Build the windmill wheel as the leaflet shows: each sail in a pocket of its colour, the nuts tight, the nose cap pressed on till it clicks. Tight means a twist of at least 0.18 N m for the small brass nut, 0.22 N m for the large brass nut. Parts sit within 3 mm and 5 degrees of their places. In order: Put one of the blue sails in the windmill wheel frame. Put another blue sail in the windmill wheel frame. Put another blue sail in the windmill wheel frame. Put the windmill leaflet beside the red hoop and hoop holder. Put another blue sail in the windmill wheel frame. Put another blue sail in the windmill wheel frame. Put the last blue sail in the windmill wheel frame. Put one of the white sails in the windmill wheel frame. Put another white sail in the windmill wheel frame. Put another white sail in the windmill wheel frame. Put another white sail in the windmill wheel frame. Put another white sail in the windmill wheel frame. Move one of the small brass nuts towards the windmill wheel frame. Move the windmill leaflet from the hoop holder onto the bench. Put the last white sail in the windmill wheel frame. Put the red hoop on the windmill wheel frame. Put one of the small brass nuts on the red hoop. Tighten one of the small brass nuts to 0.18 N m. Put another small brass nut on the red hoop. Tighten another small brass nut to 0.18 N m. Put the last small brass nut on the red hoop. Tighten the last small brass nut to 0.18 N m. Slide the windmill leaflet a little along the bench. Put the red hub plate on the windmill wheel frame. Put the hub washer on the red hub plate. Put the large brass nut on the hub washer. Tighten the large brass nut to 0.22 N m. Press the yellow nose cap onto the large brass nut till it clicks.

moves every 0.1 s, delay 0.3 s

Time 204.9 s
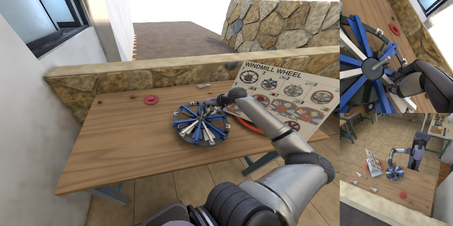C546 R547617362499600501437499578005t513528605i521545606m505546605r492536547e593587278 E474546

Rt500498500i500504500m500503500
Rt500497499m500504499
Rt500495500i500510500m500507500r500499502
Rt500498499i500507499m500505500r500498505
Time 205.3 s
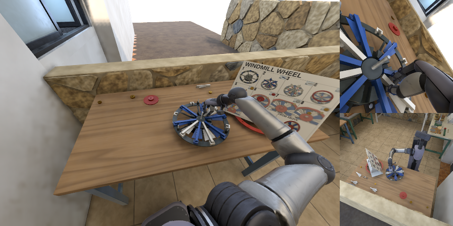C546 R547618362499600500438499579009t513526605i521547606m505548605r492536547e593587278 E474546

R499498500t500501500r500498505
R499489501i500504500r500499505
R499479505501501499500i500503500r500499504
R501475518502506497500i500503500
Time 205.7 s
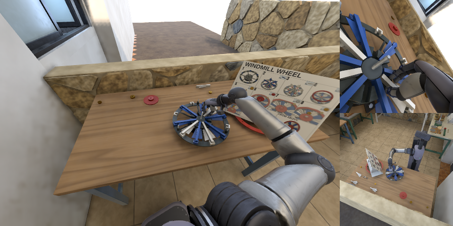C546 R547618362499600501438499579017t513523605i520552605m505554605r492534551e593587278 E474546

R504479532504511494500i499500500m501500500r500500502
R507486546505516492500i500499500
R509493554505519491500
R509497558505520490500
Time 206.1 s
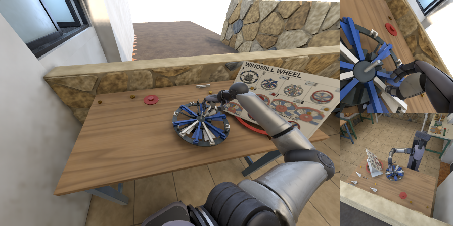C546 R548612365501600502441499580017t513524605i520555605m505554605r492533555e592585280 E474546

R509499560505521489500
R509500561505521488500
R510502560504520488500
R508509554503518489500
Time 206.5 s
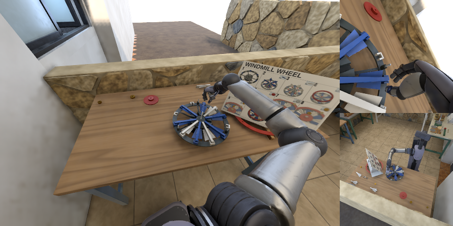C546 R551610383511599505458500591017t513524605i520554605m506554605r492534555e587574290 E474546

R507516545503515491500
R504515529502510494500
hold
R501503504
